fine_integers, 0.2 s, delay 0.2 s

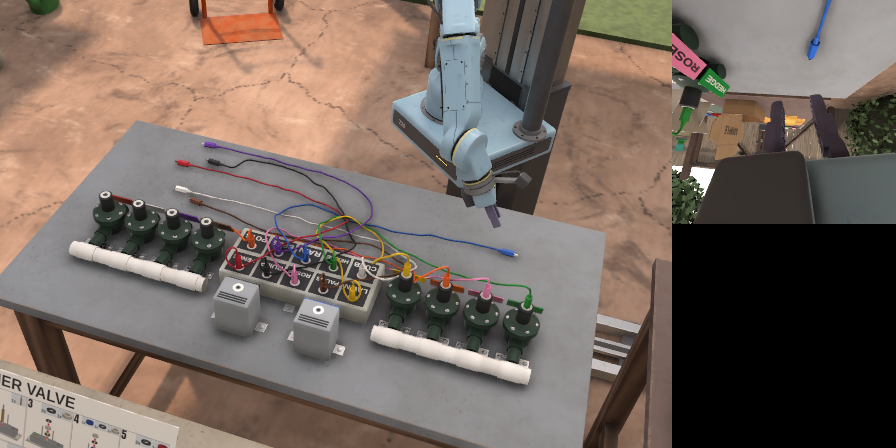R 313 470 127, -27 44 -86, -64 -75 -18, 27. Base. Camera 1264 1303 1268, -39 -60 -69, -85 52 3
31318,47018,12687,-25911,8840,5821,2654,0,0,0

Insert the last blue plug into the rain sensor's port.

29744,44594,8345,-23863,10848,9055,2654,-2,-2,1
